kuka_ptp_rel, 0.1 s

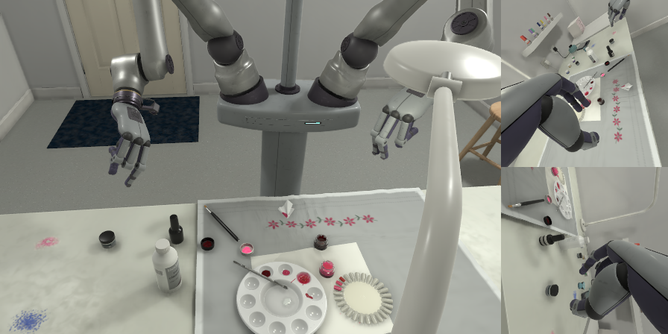R joints 16 24 125 -19 -29 -58, 560 -394 878, 53 -38 -76, 72 67 17, 25, tips 16 18 137, 25 84 138, 5 36 99, -11 31 88. L joints 9 22 108 -148 -31 89, 526 185 951, 5 -3 -100, -62 79 -5, 50, tips 17 -19 137, 26 -85 138, 5 -85 138, -11 -30 88. Camera 1174 -88 1372, -80 -3 -60, -4 100 1

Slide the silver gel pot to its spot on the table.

R: PTP_REL {A1 -0.29, A2 -1.18, A3 0.85, A4 0.33, A5 0.36, A6 -0.10}
R: GRIP(25.5)
L: GRIP(50.1)
